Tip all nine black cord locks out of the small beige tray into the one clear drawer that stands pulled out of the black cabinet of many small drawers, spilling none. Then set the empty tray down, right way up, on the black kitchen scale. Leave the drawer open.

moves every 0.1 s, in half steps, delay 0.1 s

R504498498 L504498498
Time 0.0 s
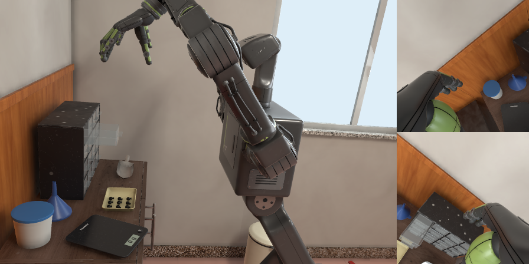C517 R440522582500600500401500487096t515488623i521606624m504606625r487607622l472604602e520517612 L453527489501600499599499513096t515512623i521394624m504394625r487393622l472396602e510512430

Rt500499499i500502499
Rt500492497i500509496m500505498r500503499
Rt498484492i500516491m500514492r500510495l499505497
Rt499480487i500524484m500516488r500513491l499510493
Rt502484487i500517486m500514488r500519485l498516486
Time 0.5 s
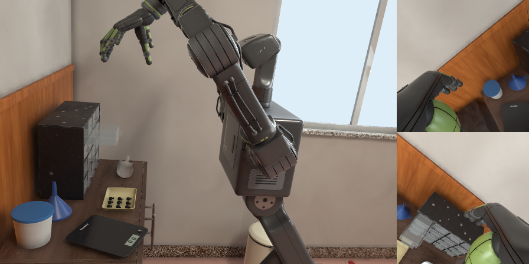C517 R441522583500600500401500487096t514479620i521612622m504612622r487611620l472606601e520517612 L453527489501600499599499513096t515512623i521394624m504394625r487393622l472396602e510512430

Rt502491491i500511490m500512490r500514489l499513488
Rt499497496i500503496r500509492
Rl500505495
Rt500501500i500497501m500499501r500499501l500502498
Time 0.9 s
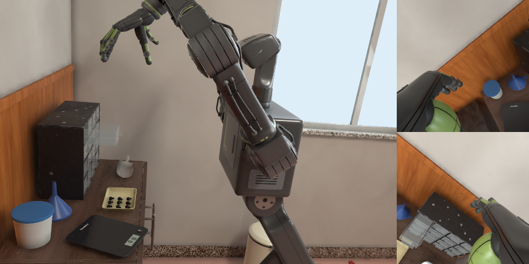C517 R441522583500600500401500487096t515464607i521630608m504629609r487629606l470621588e520517612 L453527489501600499599499513096t515512623i521394624m504394625r487393622l472396602e510512430

R506518498t501504504i500494505m500495504r500496504l501498502
R510550500m500495504
R518576504t500504504m500496504r500496504 L502498498
R524590510500500502500t500503502i500497501m500499500
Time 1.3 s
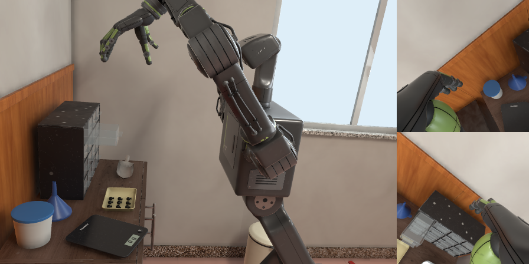C517 R441527583500600500401500487096t515467610i521625612m504626611r487627608l471620589e521520616 L453527489501600499599499513096t515512623i521394624m504394625r487393622l472396602e510512431

R528596514t500514507i500491504m500496501
R532598516t500503501i500498501m500499500
R534598516t500509505i500495503m500497502
R534596516t501518508i500490504m500494503
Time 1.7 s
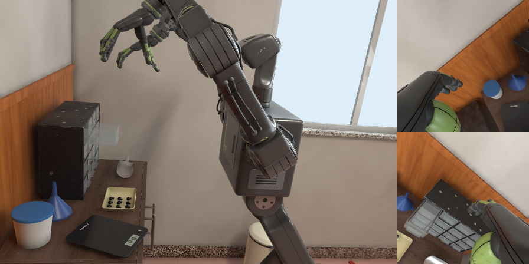C517 R447549586499600500401499487096t515476615i521618615m504623613r487624610l471620589e527535628 L453527489501600499599499513096t515512623i521394624m504394625r487393622l472396602e510512431

R534596518t501522509i500488505m500493503
R534598518502502498500t500490495i500506497m500502500
R534598518t499479490i500514494m500506498
R534596516500500500500m500506498e484668508
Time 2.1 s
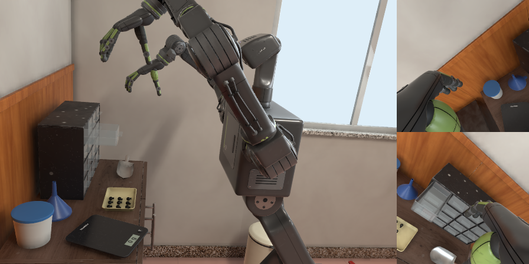C517 R454571590499600500401499487096t516490622i521611618m504618616r487624610l471620589e528559638 L453527489501600499599499513096t515512623i521394624m504394625r487393622l472396602e510512430

R534598514
R534600514
R532600510e530628468
R530602506e554602469
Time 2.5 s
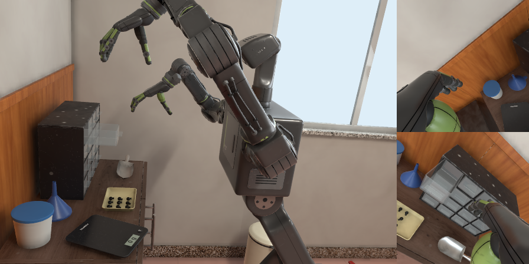C517 R460594593498600499401498487096t515470612i521624613m504624614r487624610l471620589e526596635 L453528489501600499599499513096t515512623i521394624m504394625r487393622l472396602e510512430

R528600502502500498500e562592463
R524602498e564584455
R514602488
R506600476
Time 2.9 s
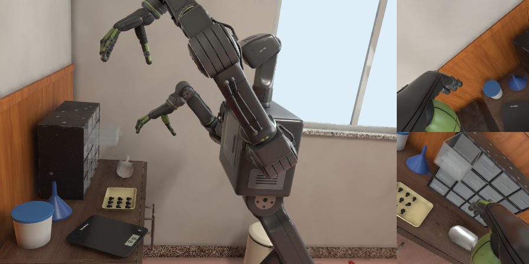C517 R466617594499600500401499487096t515470612i521624613m504624614r487624610l471620589e539617627 L454527489501600499599499513096t515512623i521394624m504394625r487393622l472396602e510512430

R494594462
R481586448502502498500
R471574436
R461564428e460530472
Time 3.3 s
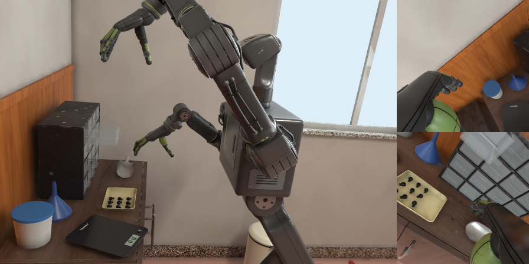C517 R464638586500600500401500488096t515470612i521624613m504624614r487624610l471620589e547627620 L454527489501600499599499513096t515512623i521394624m504394625r487393622l472396602e510512430

R455554422e444538461
R451544418e436540453
R449540417
R449536419498500500500
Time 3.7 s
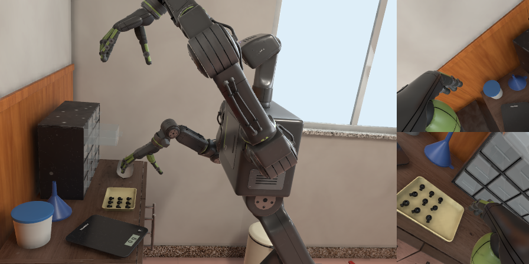C517 R454651569501600501401501488096t515470612i521624613m504624614r487624610l471620589e535634612 L453528489501600499599499513096t515512623i521394624m504394625r487393622l472396602e510512431

R455534426
R459532436
R468534450
R478538466
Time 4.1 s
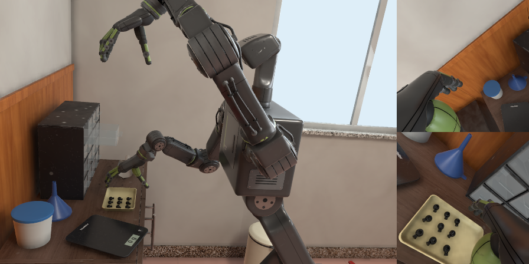C517 R443659553501600500401501488096t515470612i521624613m504624614r487624610l471620589e523641599 L453528489501600499599499513096t515512623i521394624m504394625r487393622l472396602e510512431

R490530482
R498512492
R502500498
hold
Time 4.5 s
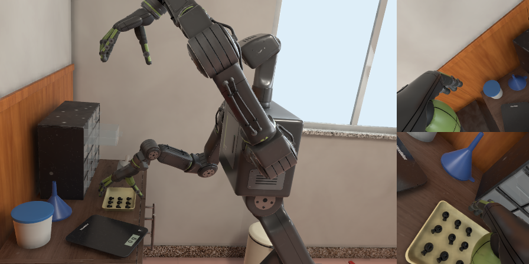C517 R440666548501600500401501487096t515470612i521624613m504624614r487624610l471620589e522643594 L453527489501600499599499513096t515512623i521394624m504394625r487393622l472396602e510512431

hold
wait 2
R504494500
hold
hold
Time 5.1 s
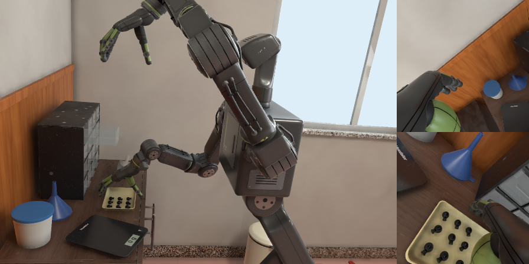C517 R440665548501600500401501487096t515470612i521624613m504624614r487624610l471620589e522643595 L453527489501600499599499513096t515512623i521394624m504394625r487393622l472396602e510512431

R500500496
R494504490
R490510486500496500500
R494516490
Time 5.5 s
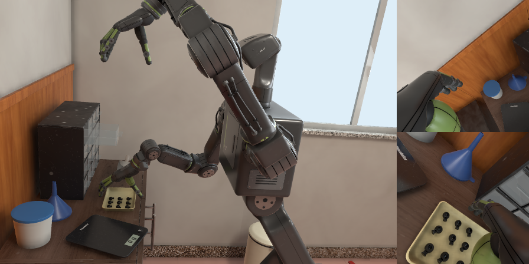C517 R440666547501600500401501487096t515470612i521624613m504624614r487624610l471620589e521643594 L453527489501600499599499513096t515512623i521394624m504394625r487393622l472396602e510512431

R500520496
R502520500
R502514500
R502508498
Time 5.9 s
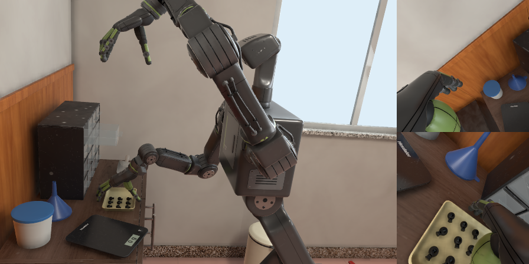C517 R439670546501600500401501486096t515470612i521624613m504624614r487624610l471620589e522644593 L453528489501600499599499513096t515512623i521394624m504394625r487393622l472396602e510512431

hold
hold
hold
Rt500506505i500487509m500488509r500487509l501491508
Rt500511507
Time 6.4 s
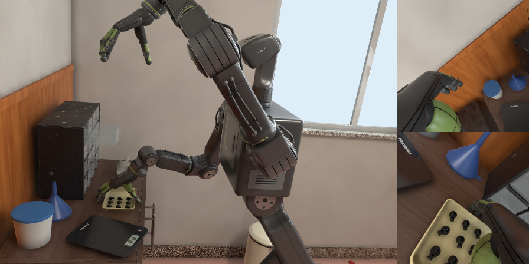C517 R439672546501600500401501486096t515470612i521624613m504624614r487624610l471620589e522644593 L453527489501600499599499513096t515512623i521394624m504394625r487393622l472396602e510512431

Rt500505504i500486509m500487508r500487508l501491508
R504502500t500498498i500496501m500495501r500495502l500494505
Rt500501499i500495501m500498499r500499500
Rt501506502i500495502m500497500r500497502l500495503
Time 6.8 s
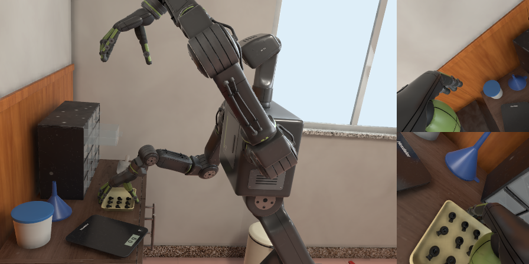C517 R438671546499600500401499486096t515473616i521613621m504616621r487610620l472609599e522644593 L453527489501600499599499513096t515512623i521394624m504394625r487393622l472396602e510512431

Rt500507503i500497502m500496502r500497502
hold
Ri500494502m500495501r500496501
Rt499503501i500492503m500495501
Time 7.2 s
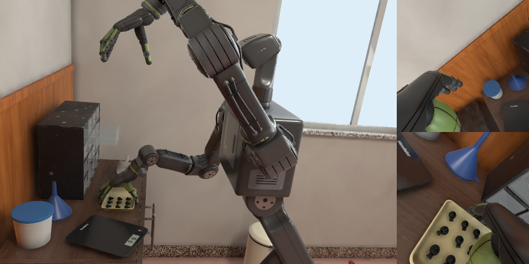C517 R438671546499600500401499486096t516479617i521614620m504616620r487610621l472604602e523644593 L453527489501600499599499513096t515512623i521394624m504394625r487393622l472396602e510512431

Rt498503501i500491503
Rt497505502m500495502
hold
Rt498507502i500492503
Rt498508503i500491504m500494502r501496501
R504492496t498509503i500490504
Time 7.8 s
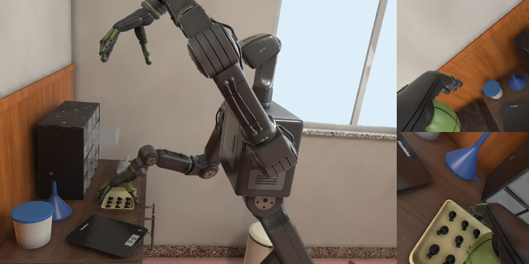C517 R438671546499600500401499486096t515479618i521613621m504616620r487609621l472604602e523644593 L453527489501600499599499513096t515512623i521394624m504394625r487393622l472396602e510512431

R504470490
R500446478t498510503i500487504m500496501r500495502
R498428462500502498500
R494422450498506498500t498511503i500486505m500497501r500493502
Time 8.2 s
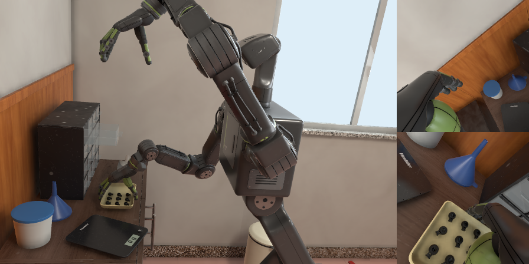C517 R438663542501600500401501486096t515481619i521613620m504610622r488610620l472604602e519644591 L453527489501600499599499513096t515512623i521394624m504394625r487393622l472396602e510512431

R491416442496508498500t497512503m500496501r500491502
R489416438496512496500
R485414438494514498500t497513503i499484505m500495501r501492502
R483414442494516498500t497514503i499483505m501495501r501493502
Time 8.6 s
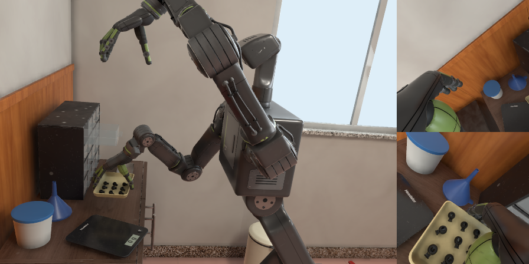C517 R436645530503600497400502494096t516481620i521614620m504610622r487610620l472604602e505642579 L453527489501600499599499513096t515512623i521394624m504394625r487393622l472396602e510512431

R481410448494518498500t496515503e416448451
R478406452494520498500t496516504i500483505m501495501e408428477
R476402460492520498500t496517504i500482506m500494501r500492502e396390521
R476400470492518498500e398362549
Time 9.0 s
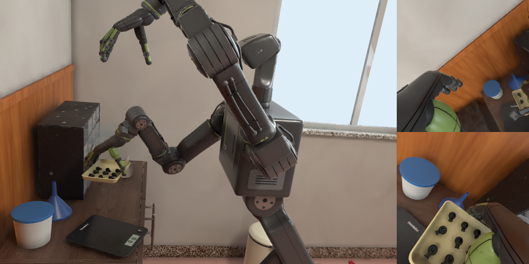C517 R431625518503600492400504508096t515481620i521613621m504609623r488610620l472604602e487631568 L453528489501600499599499513096t515512623i521394624m504394625r487393622l472396602e510512431

R474398482490520498500t497520504i499482505e418358541
R476398490488520498500e442372523
R478396498488518498500e460384514
R480400508488514500500e476398520
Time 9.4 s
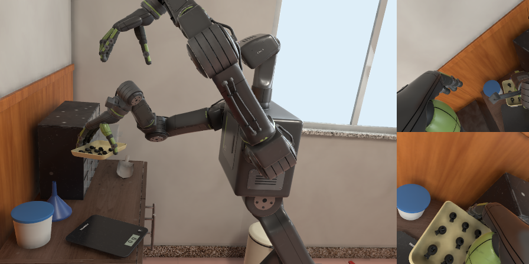C517 R425604514503599485403507522096t515481620i521613620m504609623r487610620l472604602e468602576 L453528489501600499599499513096t515512623i521394624m504394625r487393622l472396602e510512431

R480410522488510500500t496519504i500481506m501493501e490412534
R482428534486506498500e502428548
R486448544486504498500e511446558
R490466546486504500500e517466558
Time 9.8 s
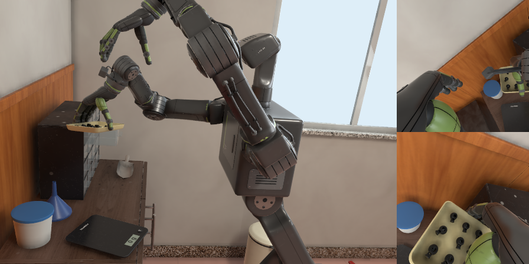C517 R421586519503597475405511529096t515481620i521613621m504609623r487610620l472604602e465581583 L453528489501600499599499513096t515512623i521394624m504394625r487393622l472396602e510512430

R492480540486502500500e519476554
R496486530486500500500t496518503r501491503e518490542
R498490526486500498500e516508532
R498488522486500498500e514512526
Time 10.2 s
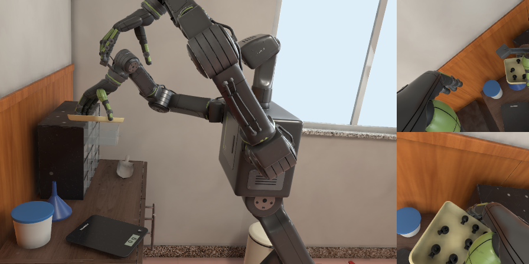C517 R419582528504593464405515528096t515481620i521613621m504609622r488610620l472604602e469576594 L453527489501600499599499513096t515512623i521394624m504394625r487393622l472396602e510513431

R498492520486500498500r500489503e512510522
R498492518486500500500
R500488516486500500500
R502488514486500498500t496516503r501489503
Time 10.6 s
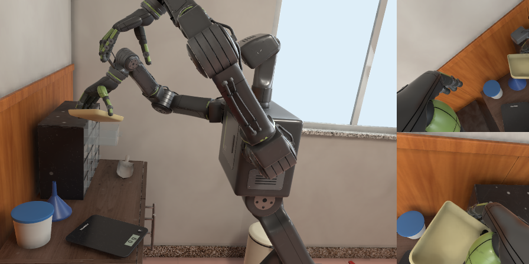C517 R418580532505589454405519527096t515481620i521613621m504609622r487610620l472604602e472578600 L453528489501600499599499513096t515512623i521394624m504394625r487393622l472396602e510512431

R502490514486502498500
R500492510490502500500
R502496502496500500500
R502496498
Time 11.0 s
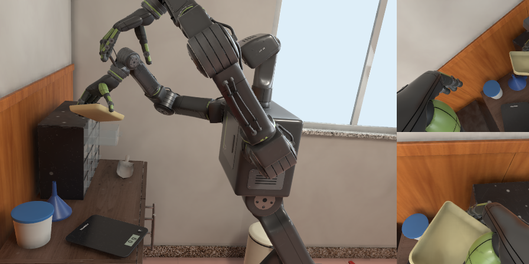C517 R417579534506584446406522525096t515481620i521613621m504609622r488610620l472604602e474580603 L453527489501600499599499513096t515512623i521394624m504394625r487393622l472396602e510512431

hold
Rt495515503i500482505m501492501r500488503
hold
hold
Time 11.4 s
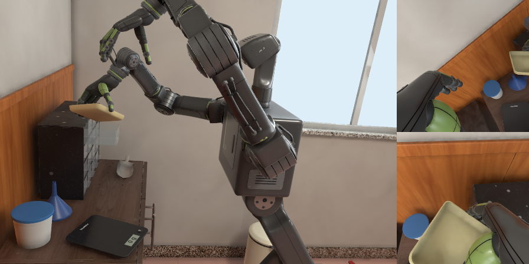C517 R417579534506584446406522525096t515481619i521612621m504609622r488609620l472604602e474580603 L453527489501600499599499513096t515512623i521394624m504394625r487393622l472396602e510512431

R504498496
hold
hold
hold
